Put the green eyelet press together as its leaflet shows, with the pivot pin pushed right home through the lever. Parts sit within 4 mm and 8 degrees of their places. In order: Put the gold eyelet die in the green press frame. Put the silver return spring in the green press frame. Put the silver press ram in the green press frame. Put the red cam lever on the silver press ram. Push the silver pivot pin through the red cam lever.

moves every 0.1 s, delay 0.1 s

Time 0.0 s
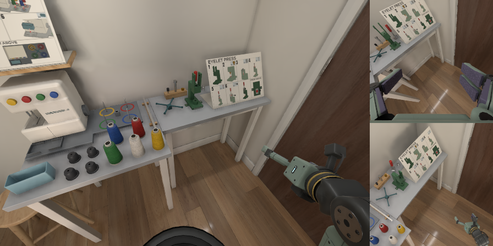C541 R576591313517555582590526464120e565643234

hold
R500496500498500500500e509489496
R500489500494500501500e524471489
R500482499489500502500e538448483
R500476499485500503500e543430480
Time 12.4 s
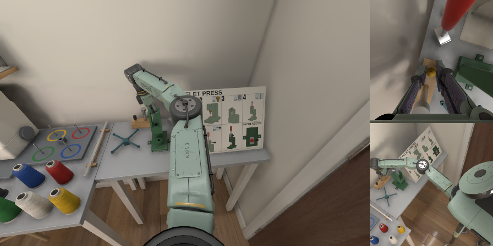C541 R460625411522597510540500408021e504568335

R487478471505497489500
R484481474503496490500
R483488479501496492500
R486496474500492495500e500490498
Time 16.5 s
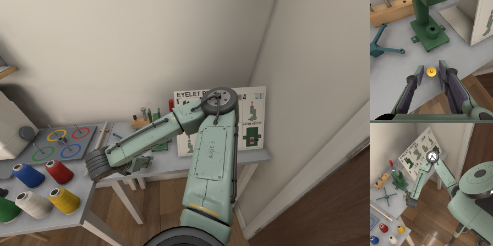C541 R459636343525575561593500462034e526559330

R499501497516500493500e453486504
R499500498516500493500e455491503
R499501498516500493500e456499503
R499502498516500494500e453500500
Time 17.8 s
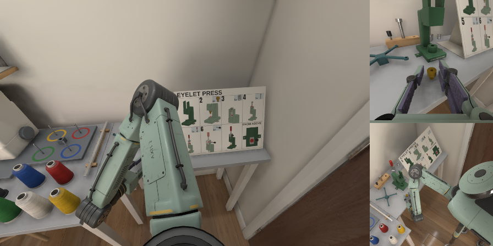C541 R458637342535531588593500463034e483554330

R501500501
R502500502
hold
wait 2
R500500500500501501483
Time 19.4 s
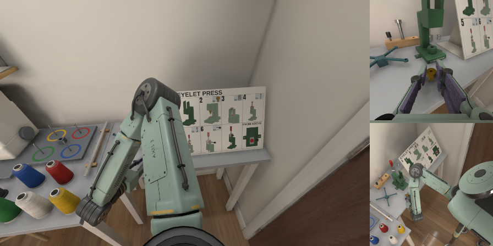C541 R459635343536531588593500462021e484552330

R506486521500507500500
R508483530500509500500e515481495
R510482533500510500500
R508485527500508500500
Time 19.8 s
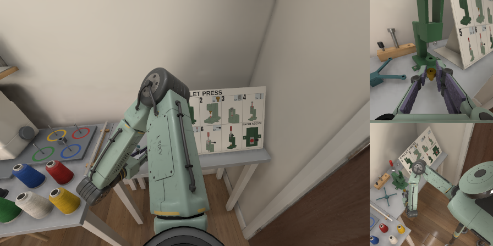C541 R461630351544531584589500454021e490546328

R505490518500505500500
R503496508
R501499502501501500500
R500500500
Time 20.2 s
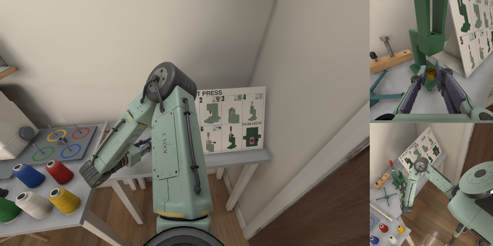C541 R464625359551531580584500446021e494542327

hold
hold
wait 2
R504501506
R508503512499499499500e513505503
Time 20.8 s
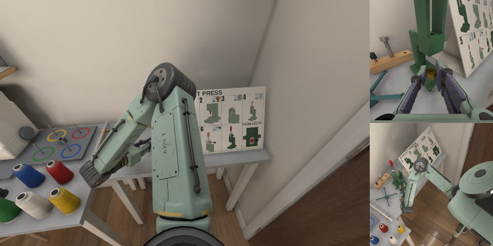C541 R464625360551531580584501446021e494543327

R510503516e520509505
R510503517
R509501515
R507500512
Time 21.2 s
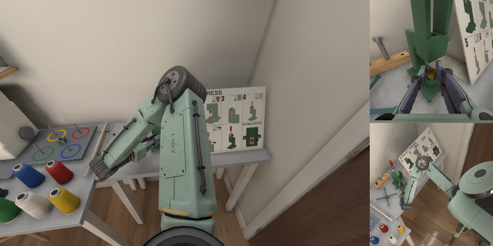C541 R468627366551531580584499446021e500545329

R505502506
R501504502
R500505500
R500505500
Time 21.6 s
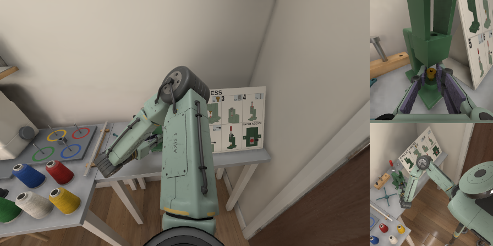C541 R469628369551531580585499447021e502545329

hold
hold
hold
R500500500500500500511
hold
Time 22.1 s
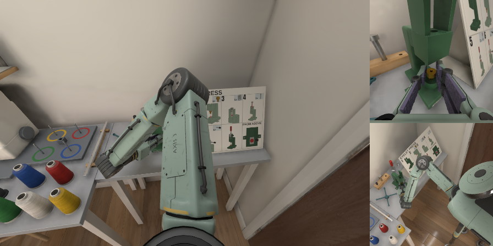C541 R470629369551531580585499447021e502546329

hold
hold
hold
hold
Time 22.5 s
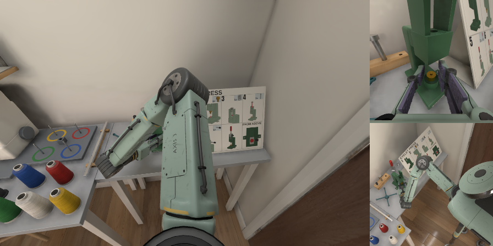C541 R470629369551531580585499447032e502546329

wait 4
R495496491
R489492483
R485490478501500501500
R486489478500500501500
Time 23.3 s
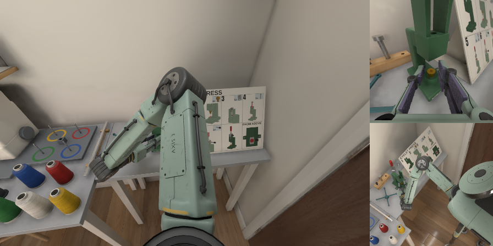C541 R466626364551531580585500447032e501546329

R491485486498501503500e498488495
R495478494496501506500
R497467499493501509500e531478489
R497457501491501513500e547482488
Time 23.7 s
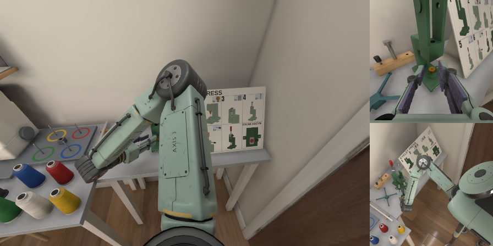C541 R463619359549538579584503446032e501541327

R498450503490502515500e554491489
R498449504490502515500e550496489
R500452506490502515500e543506492
R502456509491503515500e536508493
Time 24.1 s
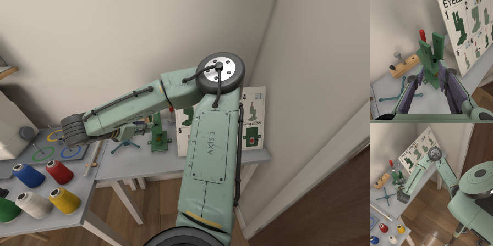C541 R461597360540559570581513443032e521536322

R505463515491504515500
R507469520492505514500
R511476526492507515500
R514484530493508515500
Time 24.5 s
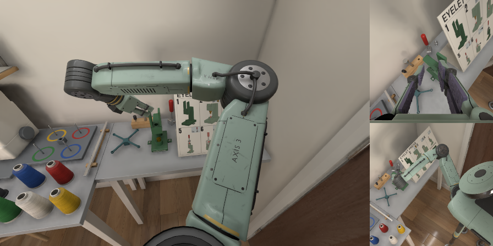C541 R464582366529576558573522435032e535539319

R516491536494509514500
R518497540494510513500e509513502
R521503542495511512500e507514503
R524509544495511512500e505515504
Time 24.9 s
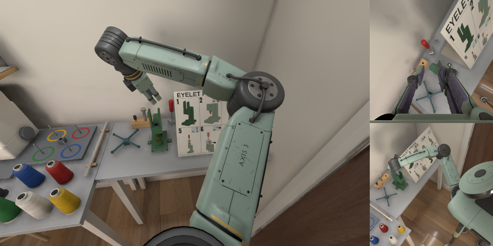C541 R471579383519587546557529423032e540545320

R524515543494511512500e503513504
R525520542493512511500e499514506
R524525537493511510500e498520508
R524531533492510509500e496522509
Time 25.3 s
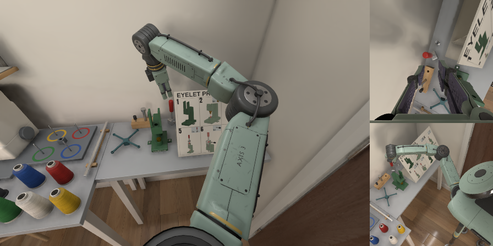C541 R481585401510594534537528412032e541551322

R525538528491509507500
R523543522490508505500
R521545515490507504500
R520546511490506503500
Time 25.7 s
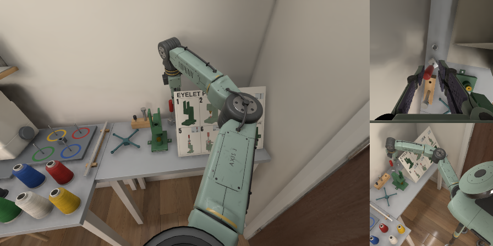C541 R491600411504598520524518405032e538561326

R520547510490506502500e489519507
R517543508491505502500
R514532506493504501500
R509521504496502501500
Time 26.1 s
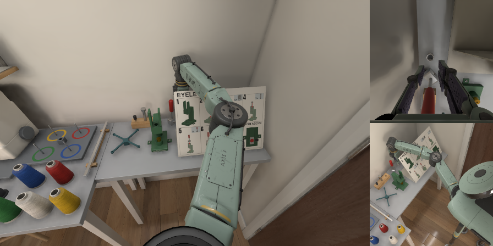C541 R500621415500600503514503401032e533570330

R504509502498501500500
hold
hold
R500500500
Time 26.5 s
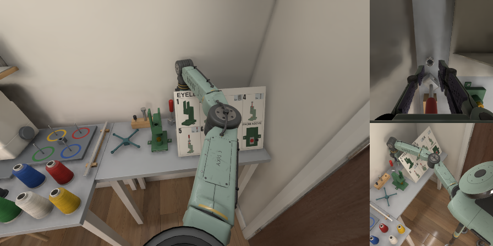C541 R502625416500600500513500401032e530573331

hold
Re500491500
Re501482497
Re499480498
Re498481497
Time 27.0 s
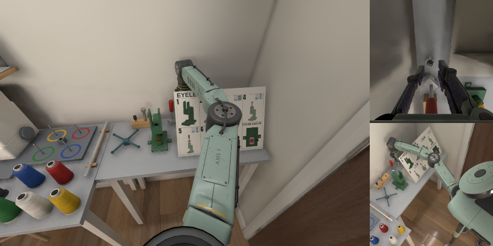C541 R502625416500600500513500401032e530570331

Re495479498
Re494480498
Re493482498
R499500500e492483498
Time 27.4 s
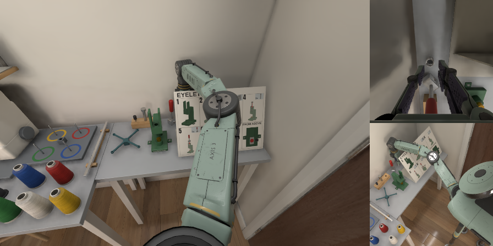C541 R502625416500600500513500401032e528561330

Re490483498
Re489484498
Re488485498
Re487486498
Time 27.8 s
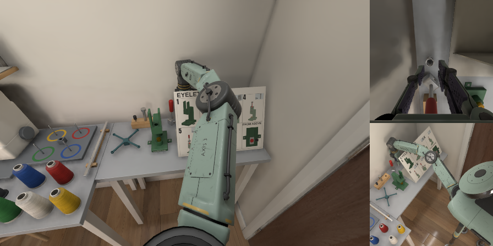C541 R502625416500600500513500401032e524554329

Re488489499
hold
hold
hold
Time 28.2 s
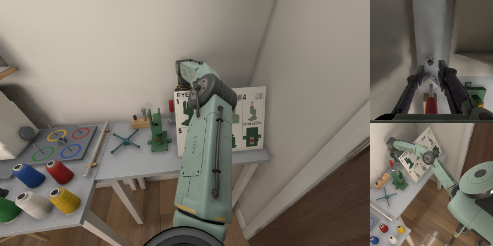C541 R502625416500600500513500401032e519549329

R501508501500500500506
R501516502
R501521503e505517504
R500521503e507519504
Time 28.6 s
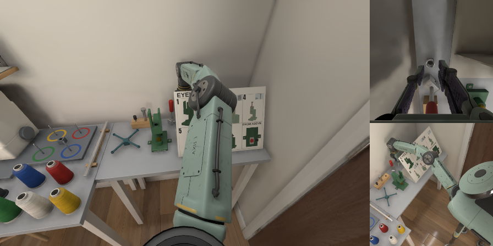C541 R502628417500600500513500401035e520552330

R500518501e506514503
R500512500e504507501
R500506500
hold
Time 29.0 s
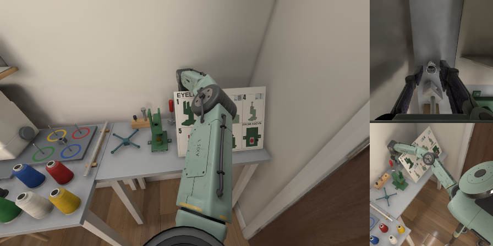C541 R502636417500600500513500401038e522558331

hold
hold
R500500500500500500483
hold
hold
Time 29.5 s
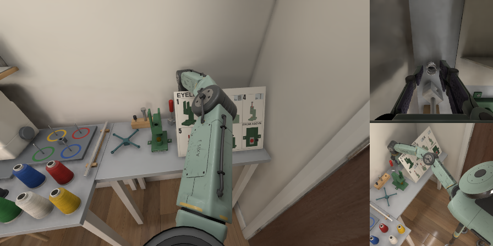C541 R502636417500600500513500401036e522558331

hold
hold
hold
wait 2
R499490500
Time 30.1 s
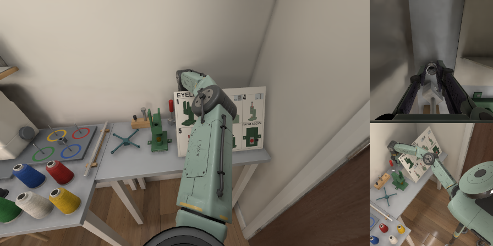C541 R502636417500600500513500401023e522558331

R499478499e505495497
R496467496502502501500e515489493
R492462492504504502500e522483489
R488457489505506502500e522479486
